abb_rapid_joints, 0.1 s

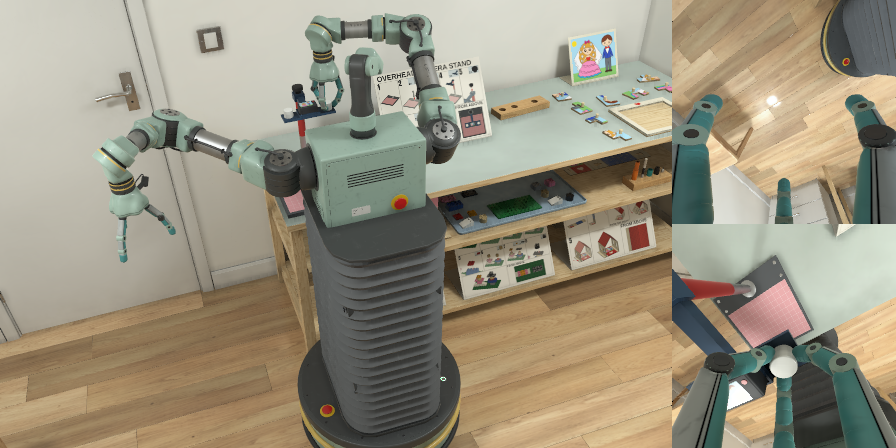R joints 121 13 -98 88 -96 110 7, 462 -9 320, 1 0 -100, -86 -52 0, 23, tips 0 -20 145, 17 9 146, -16 9 145. L joints 102 42 65 113 29 127 66, 48 608 252, 0 0 -100, 0 -100 0, 142, tips 0 82 147, 71 -41 147, -71 -41 147. Torso joints 254. Base. Camera -1361 398 1216, 79 -17 -59, -27 -96 -7
T_ROB_R: MoveAbsJ [120.6,13.0,-97.9,88.4,-96.2,109.9,6.8], vmax, fine, tool0;
T_ROB_R: g_MoveTo 22.6;
T_ROB_R: Set_thumb [0.0,-19.9,145.2];
T_ROB_R: Set_index [17.0,9.3,145.6];
T_ROB_R: Set_middle [-16.0,9.2,145.1];
T_ROB_L: MoveAbsJ [102.1,41.6,64.8,113.1,29.4,127.4,66.3], vmax, fine, tool0;
T_ROB_L: g_MoveTo 142.1;
T_ROB_L: Set_thumb [0.0,82.0,146.6];
T_ROB_L: Set_index [71.1,-41.0,146.5];
T_ROB_L: Set_middle [-71.1,-41.0,146.5];
Set_torso [254.3];
Set_base [0.0,0.0,0.0];

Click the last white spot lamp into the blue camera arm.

T_ROB_R: MoveAbsJ [120.9,12.8,-98.0,87.8,-95.9,110.5,6.1], vmax, fine, tool0;
T_ROB_R: g_MoveTo 7.8;
T_ROB_R: Set_thumb [0.0,2.1,134.1];
T_ROB_R: Set_index [-10.9,-6.6,126.5];
T_ROB_R: Set_middle [11.0,-6.7,127.1];
T_ROB_L: MoveAbsJ [102.2,41.6,64.8,113.0,29.3,127.4,66.3], vmax, fine, tool0;
